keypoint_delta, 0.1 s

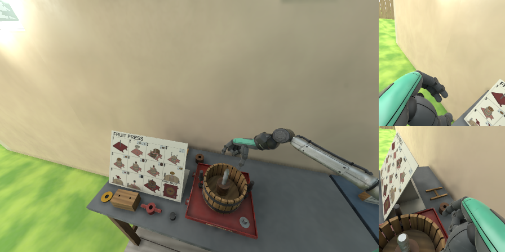R 183 445 369, -36 91 -21, -51 0 86, 53, tips 15 1 124, 15 93 125, 6 44 74, -10 40 66, -21 39 60. L -540 326 159, 45 65 61, 81 -1 -59, 28, tips 15 -25 124, 24 -68 126, 6 -68 125, -10 -40 66, -22 -39 59. Base. Camera 676, 0 58 81, 100 0 0

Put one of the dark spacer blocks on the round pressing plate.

R479545519483499505499498523t500500500i500501500m499499499l500500500 L500500500503500498496500503t499501500i500500500m499500500r500500499l501500499 B500500500
